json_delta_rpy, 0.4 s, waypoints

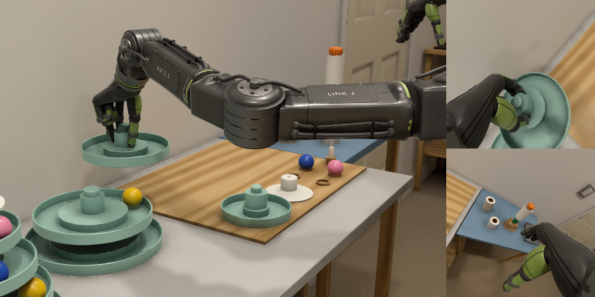R 477 -316 295, 0 0 -100, 100 0 0, 96, tips 15 -12 123, 21 106 124, 4 106 125, -13 107 122, -28 104 102. L 622 463 156, -1 0 -100, -100 2 1, 36, tips 14 -21 124, 24 -73 125, 6 -71 125, -11 -42 56, -22 -42 51. Base. Camera -483 1141 543, 73 -62 -30, -65 -76 1

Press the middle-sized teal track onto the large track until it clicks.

{"right": {"position": {"x": -0.1, "y": 0.0, "z": -0.1}}, "left": {"position": {"x": -71.3, "y": 102.9, "z": 16.8}, "rotation": {"roll": -0.1, "pitch": -0.1, "yaw": -1.0}, "grip": 0.22, "thumb": {"thumb_x": 3.5, "thumb_y": -35.1, "thumb_z": -13.0}, "index": {"index_x": -2.5, "index_y": 20.7, "index_z": -6.0}, "middle": {"middle_x": -0.5, "middle_y": 17.7, "middle_z": -6.2}, "ring": {"ring_x": -0.2, "ring_y": -0.3, "ring_z": -0.4}, "little": {"little_x": 0.8, "little_y": 0.9, "little_z": 0.9}}, "base": {"forward": 0.1, "left": 0.1, "turn_left": 0.0}}
